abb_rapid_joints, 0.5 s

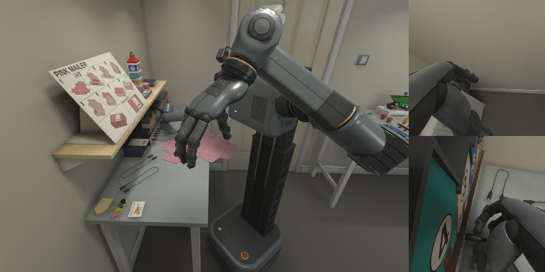R joints -17 28 41 72 -7 -62 114, 169 -812 23, 33 -32 -89, -77 -63 -6, 5, tips 15 32 107, 25 63 110, 6 44 67, -13 42 60. L joints 62 72 -22 117 74 -101 50, 557 239 523, 0 0 -100, -100 0 0, 96, tips 17 13 122, 29 -106 123, 6 -107 125, -18 -107 121. Torso joints 735. Base. Camera 770 508 743, -53 -68 -51, -79 61 0
T_ROB_R: MoveAbsJ [-16.7,28.0,40.7,72.3,-7.3,-61.8,114.5], vmax, fine, tool0;
T_ROB_R: g_MoveTo 5.1;
T_ROB_R: Set_thumb [15.2,32.0,106.9];
T_ROB_R: Set_index [25.4,63.3,109.9];
T_ROB_R: Set_middle [5.6,44.0,67.3];
T_ROB_R: Set_ring [-13.4,42.1,59.6];
T_ROB_L: MoveAbsJ [62.4,71.6,-22.1,116.9,74.1,-100.8,50.0], vmax, fine, tool0;
T_ROB_L: g_MoveTo 96.0;
T_ROB_L: Set_thumb [16.9,12.6,122.0];
T_ROB_L: Set_index [29.1,-106.0,123.5];
T_ROB_L: Set_middle [5.6,-106.9,124.6];
T_ROB_L: Set_ring [-18.0,-107.0,121.0];
Set_torso [734.9];
Set_base [0.0,0.0,0.0];

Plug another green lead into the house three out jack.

T_ROB_R: MoveAbsJ [-17.7,27.6,41.1,74.9,-6.7,-63.3,114.0], vmax, fine, tool0;
T_ROB_R: g_MoveTo 6.6;
T_ROB_R: Set_thumb [17.2,30.9,107.6];
T_ROB_R: Set_index [25.3,62.3,108.8];
T_ROB_R: Set_middle [5.6,43.9,74.1];
T_ROB_R: Set_ring [-13.4,41.0,65.7];
T_ROB_L: MoveAbsJ [62.2,71.9,-21.8,117.0,74.3,-100.7,49.9], vmax, fine, tool0;
Set_base [-0.1,0.0,-0.1];
